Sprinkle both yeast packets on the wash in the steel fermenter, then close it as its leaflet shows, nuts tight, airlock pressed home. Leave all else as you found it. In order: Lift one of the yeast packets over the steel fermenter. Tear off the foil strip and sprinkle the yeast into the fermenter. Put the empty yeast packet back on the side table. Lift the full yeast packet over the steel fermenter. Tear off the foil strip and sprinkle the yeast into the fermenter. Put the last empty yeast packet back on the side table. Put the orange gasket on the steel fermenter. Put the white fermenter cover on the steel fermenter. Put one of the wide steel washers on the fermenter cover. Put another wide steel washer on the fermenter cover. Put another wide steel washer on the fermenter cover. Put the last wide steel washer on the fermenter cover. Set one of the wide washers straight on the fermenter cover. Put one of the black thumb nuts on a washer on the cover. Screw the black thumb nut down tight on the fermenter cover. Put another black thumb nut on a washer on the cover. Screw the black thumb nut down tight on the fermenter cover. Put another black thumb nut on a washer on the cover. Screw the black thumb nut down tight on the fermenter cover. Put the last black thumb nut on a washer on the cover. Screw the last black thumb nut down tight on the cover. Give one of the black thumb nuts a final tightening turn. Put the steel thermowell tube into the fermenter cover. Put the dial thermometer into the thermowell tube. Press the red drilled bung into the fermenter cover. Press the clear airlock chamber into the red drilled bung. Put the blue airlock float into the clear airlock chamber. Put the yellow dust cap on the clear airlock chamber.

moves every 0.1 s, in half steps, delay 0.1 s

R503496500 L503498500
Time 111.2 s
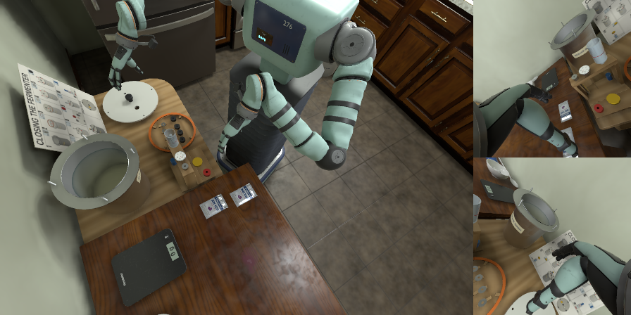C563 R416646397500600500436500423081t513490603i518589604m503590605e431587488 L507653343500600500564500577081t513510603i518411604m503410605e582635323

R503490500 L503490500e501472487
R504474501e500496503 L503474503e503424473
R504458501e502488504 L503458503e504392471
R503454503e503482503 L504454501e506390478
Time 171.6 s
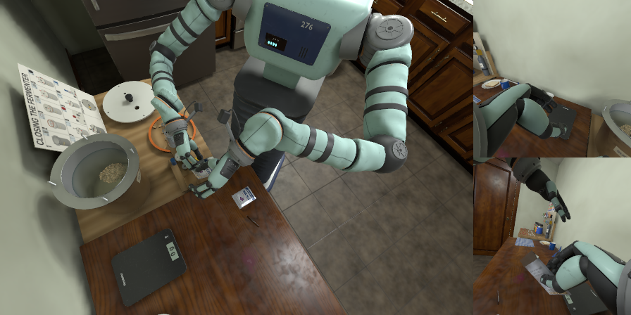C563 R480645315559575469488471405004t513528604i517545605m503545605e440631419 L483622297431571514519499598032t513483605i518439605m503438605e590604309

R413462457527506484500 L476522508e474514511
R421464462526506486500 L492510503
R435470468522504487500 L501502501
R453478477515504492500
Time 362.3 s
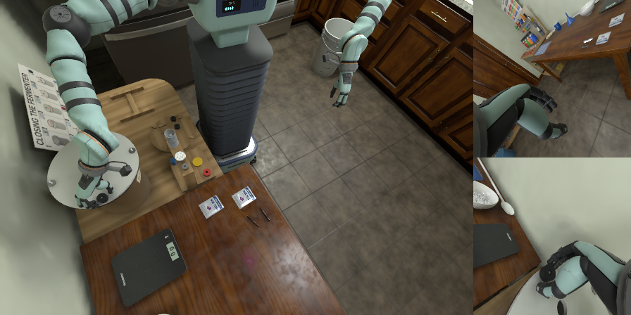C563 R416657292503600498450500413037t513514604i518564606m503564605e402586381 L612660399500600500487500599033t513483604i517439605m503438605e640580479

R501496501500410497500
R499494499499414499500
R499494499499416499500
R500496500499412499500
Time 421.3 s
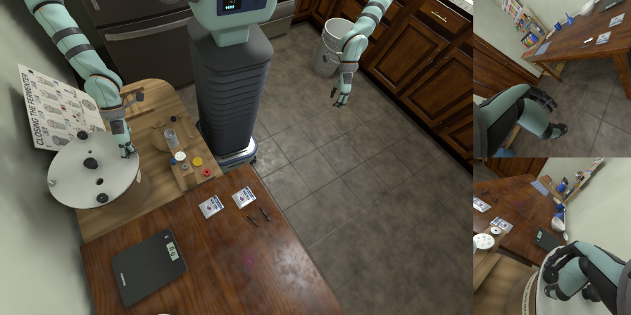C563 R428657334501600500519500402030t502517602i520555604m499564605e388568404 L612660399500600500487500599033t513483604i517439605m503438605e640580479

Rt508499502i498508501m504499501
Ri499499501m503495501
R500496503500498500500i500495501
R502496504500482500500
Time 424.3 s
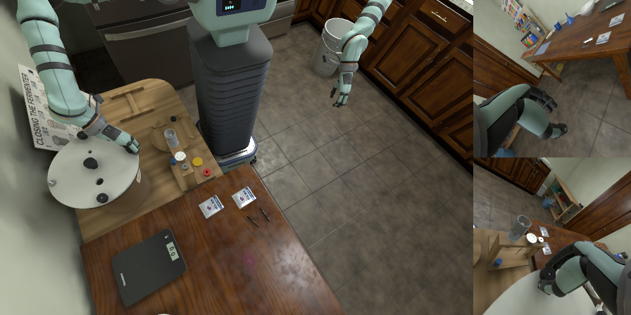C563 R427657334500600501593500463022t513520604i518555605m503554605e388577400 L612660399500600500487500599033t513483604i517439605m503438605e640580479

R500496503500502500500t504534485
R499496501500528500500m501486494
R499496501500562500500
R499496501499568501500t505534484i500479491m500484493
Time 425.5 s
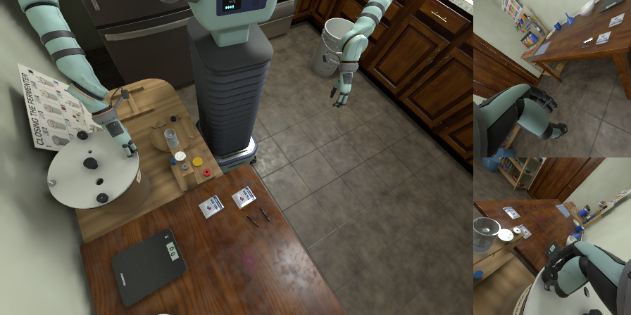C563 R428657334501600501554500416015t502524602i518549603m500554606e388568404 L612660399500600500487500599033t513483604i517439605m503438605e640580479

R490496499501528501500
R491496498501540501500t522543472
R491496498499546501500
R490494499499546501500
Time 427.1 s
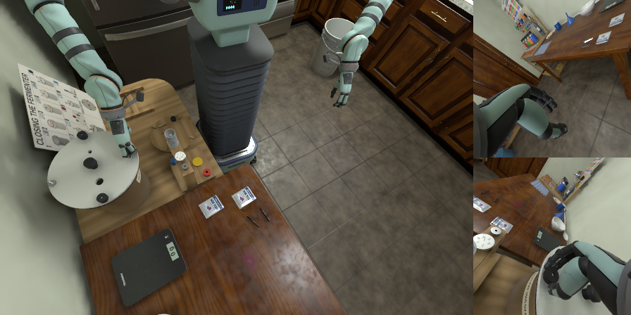C563 R428657334501600501519500402018t496523601i520549603m501560607e388568404 L613660399500600500487500599033t513483604i517439605m503438605e640580479

Rt511488503i499522501m501511498
Rt512491503i499525501m502508499
Rt509496502i498513500m502502500
Rt506499501i499500500m501498500
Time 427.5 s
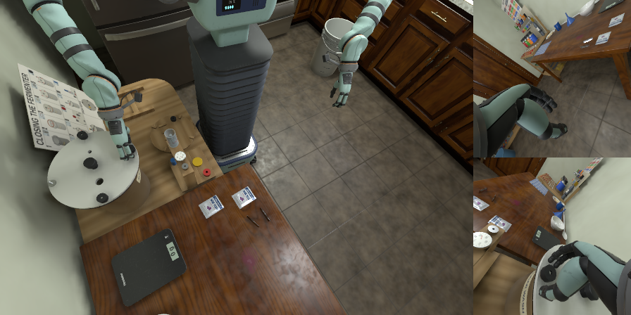C563 R427657334500600500518500402045t508512604i519571605m502569605e388567404 L612660399500600500487500599033t513483604i517439605m503438605e640580479

Ri499495501
R502484504i500495501
R502466504t501500500
R512460516
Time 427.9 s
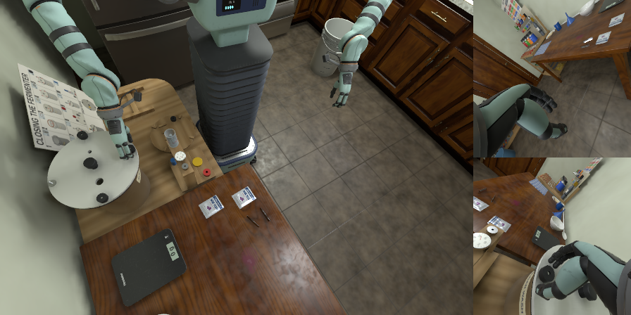C563 R427654334500600500518500402043t512512604i518567605m503567605e388565405 L612660399500600500487500599033t513483604i517439605m503438605e640580479

R527464535500498500500
R539486559
R542512578500498500500
R531540585500498500500
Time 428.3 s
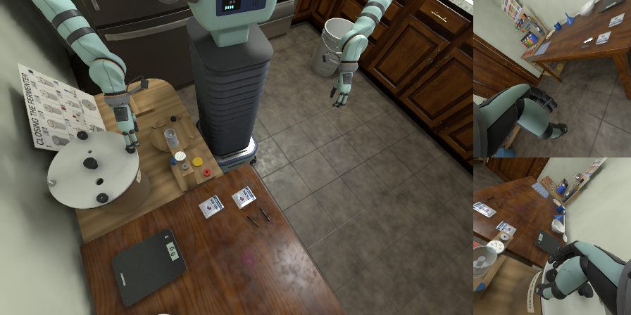C563 R435651345500600500519500402042t512512604i518567606m503567605e389559407 L612660399500600500487500599033t513483604i517439605m503438605e640580479

R513560584
R504568582501498499500
R503570581
R503570581500498500500
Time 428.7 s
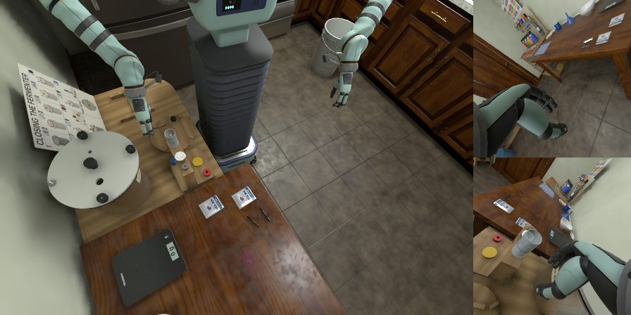C563 R437664361500600500520500402042t512512604i518567606m503567605e388564407 L612660399500600500487500599033t513483604i517439605m503438605e640580479

R503570583
R503570583
R503570581
R503572581501498501500e491580510 Le501500499
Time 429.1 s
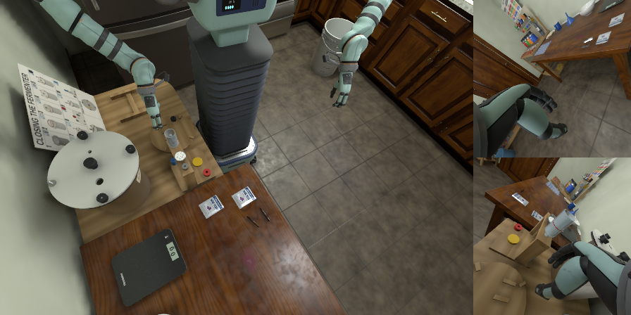C563 R438680379500600500521500402042t512512604i518567606m503567605e385578406 L612660399500600500487500599033t513483604i517439605m503438605e640580479

R503570581e492580517
R503570581500498500500e497584524
R503568581e498580533
R503564575
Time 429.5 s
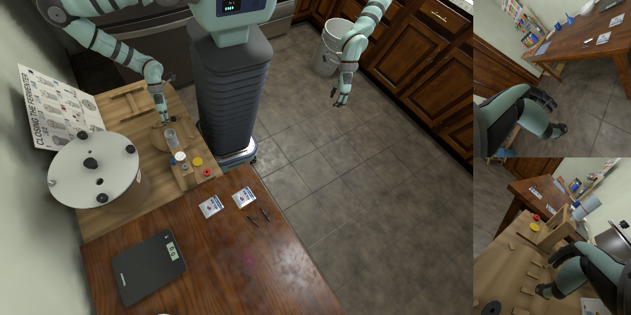C563 R438696396500600500522500402042t512512604i518567606m503567605e383596410 L612660399500600500487500599033t513483604i517439605m503438605e640579479

R502556566
R503542551500498500500
R502528534
R501514520
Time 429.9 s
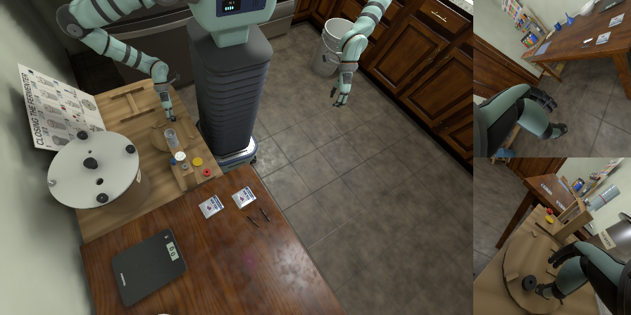C563 R439708409500600500523500403042t512512604i518567606m503567605e384610418 L612660399500600500487500599033t513483604i517439605m503438605e640580479

hold
hold
R500498500
hold
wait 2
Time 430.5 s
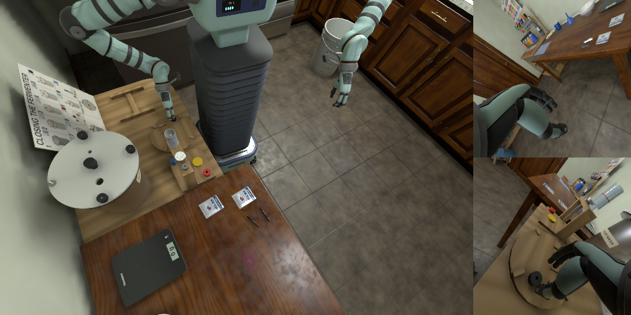C563 R439709410500600500523500403042t512512604i518567606m503567605e384612420 L612660399500600500487500599033t513483604i517439605m503438605e640580479

hold
hold
R499498499
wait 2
R500512500
R501526499
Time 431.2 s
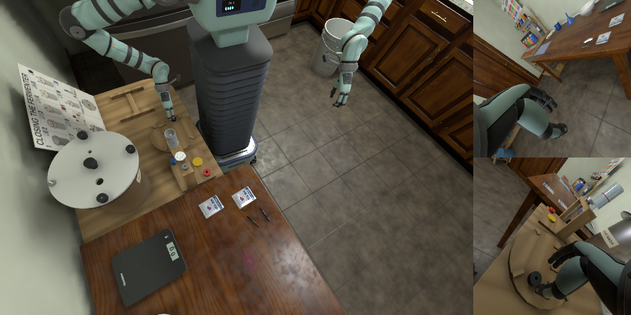C563 R439709410500600500523500403042t512512604i518567606m503567605e384612420 L612660399500600500487500599033t513483604i517439605m503438605e640580479

R501530499
R500528500501498499500
R499526499
R499522501
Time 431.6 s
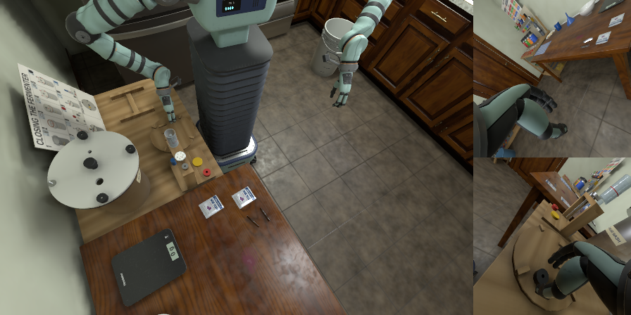C563 R439717410500600500524500403042t512512604i518567606m503567605e386618421 L612660399500600500487500599033t513483604i517439605m503438605e640580479

R499510501
hold
hold
Rt500505500i500495500m500495500
hold
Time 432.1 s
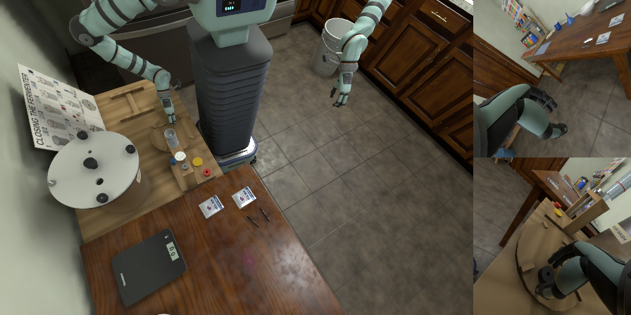C563 R439719410500600500524500403042t512512604i518567606m503567605e386619421 L612660399500600500487500599033t513483604i517439605m503438605e640580479

Ri500494500
Rt500504500i500494500m500495500
Rt500504500i500494500
Ri500494500m500496500
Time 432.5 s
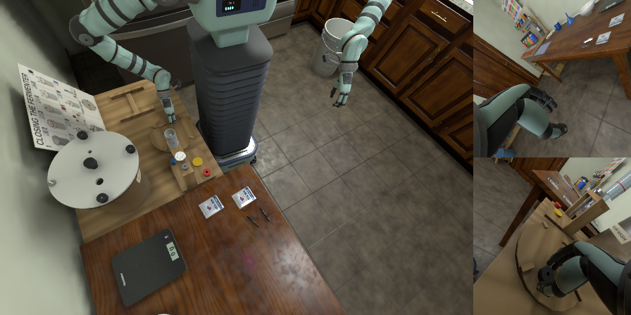C563 R439719410500600500524500403031t512517604i518560606m503561605e386619421 L612660399500600500487500599033t513483604i517439605m503438605e640580479

Rt500504500i500494500m500496500
Rt500504500m500496500
Rt500499500i500499499m500496500
Ri500500499m500496500
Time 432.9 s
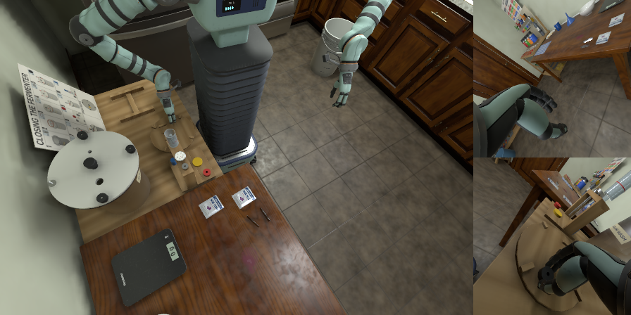C563 R439719410500600500524500403023t512519605i518555606m503556605e386619421 L612660399500600500487500599033t513483604i517439605m503438605e640580479

Rm500496500
Rm500495500
Rt501504500i500499500m501500500
Rt501509498i500496499m501500499
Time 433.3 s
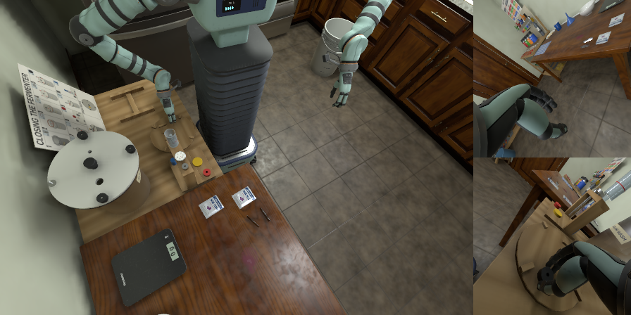C563 R439719410500600500524500403024t512517605i518555605m503552605e386619421 L612660399500600500487500599033t513483604i517439605m503438605e640580479

hold
Rt500507499m500498499
R500490500t500507499i499495499m500496499
R500474500t500509499i499494499e495484490
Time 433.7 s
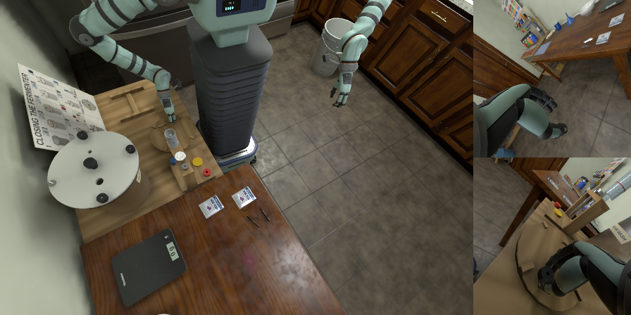C563 R439719410500600500524500403022t513520604i518555605m504554605e386618421 L612660399500600500487500599033t513483604i517439605m503438605e640580479

R498452496500502500500e489466485
R495434485500504500500t501510498i500494498m500496499e485450484
R491426468500506500500i500493498e485436478
R487424445500510500500t501512497i500492498m500495498e490428469
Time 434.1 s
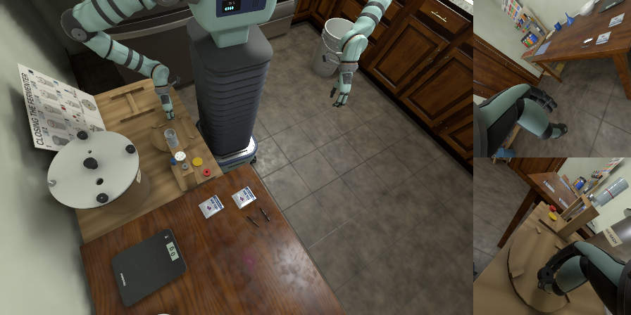C563 R438710408500600501522501402021t512520605i517554605m504553605e384612418 L612660399500600500487500599033t513483604i517439605m503438605e640580479

R484424431500512500500t501513497e495420463
R482424427500512500500t501514497i499491498m500495498
R482422427499514501500i499491497
R481424429499514501500
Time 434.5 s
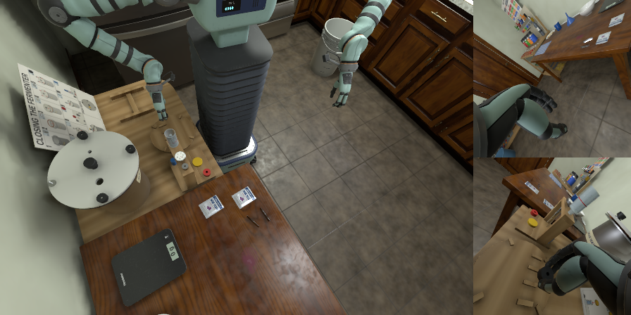C563 R434691392500600501513501401020t512520605i518554606m503553605e383589410 L612660399500600500487500599033t513483604i517439605m503438605e640580479

R481424429499514499500
R481424429499514499500
R482424430500512500500
R482424430500512500500t501510498i500494499m500497499
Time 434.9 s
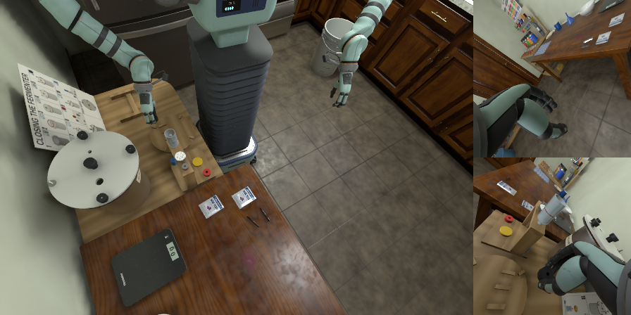C563 R431677378500600501503501400020t512520605i517554605m503552605e385574407 L612660399500600500487500599033t513483604i517439605m503438605e640580479

R481424429499514501500
R481424429499514501500i500494498
R479424427500514500500
R476426428499512499500
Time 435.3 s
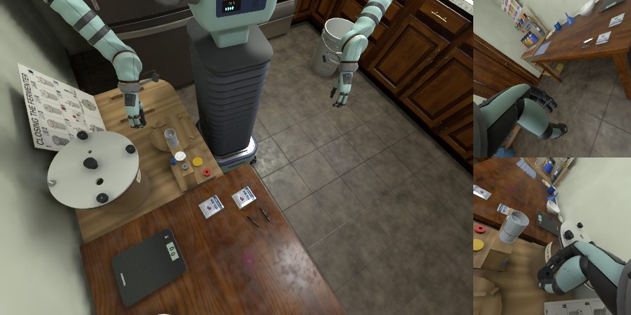C563 R427661362500600501493501400021t512520605i518554606m503553605e390558409 L612660399500600500487500599033t513483604i517439605m503438605e640580479

R469434427499512499500
R459442423499512501500
R452452422499512501500
R443460422500510500500
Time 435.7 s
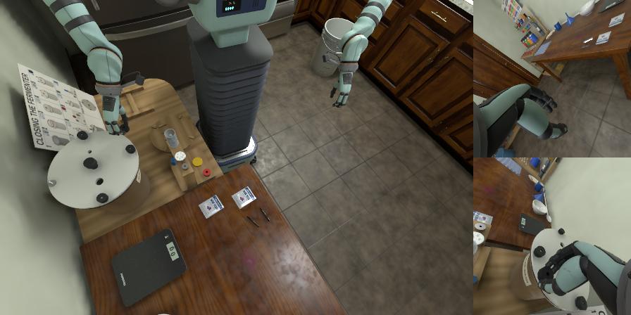C563 R420647345500600501484501401021t512520605i518554605m503553605e393550410 L612660399500600500487500599033t513483604i517439605m503438605e640580479

R434474424500510500500t502512497i500492498m501496498
R427484429497508500500t501510497i500493498
R421496432499506501500t502512497
R419504435499506501500t501513497i499492498
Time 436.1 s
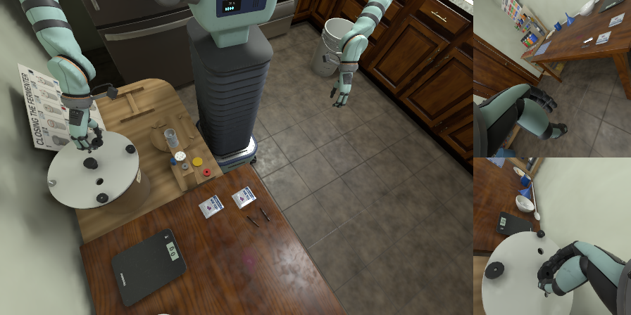C563 R404641326501600501476501403021t512520604i518554605m504553605e391557407 L612660399500600500487500599033t513483604i517439605m503438605e640580479

R416512438t502514497
R415514439499504501500i499491497m500495498
R422514443
R432512450500504503500
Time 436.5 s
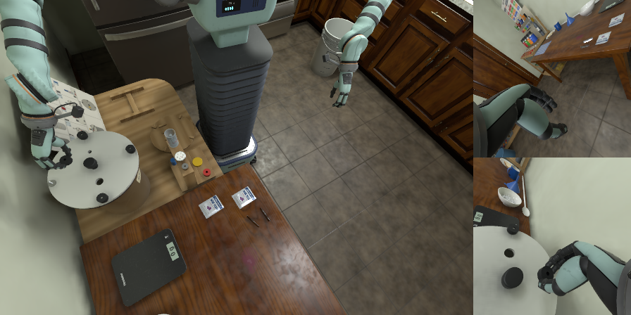C563 R386643311501600500473501404020t512520604i518554605m504553605e388575402 L612660399500600500487500599033t513483604i517439605m503438605e640580479

R447510463
R463508475499502501500
R479504487
hold
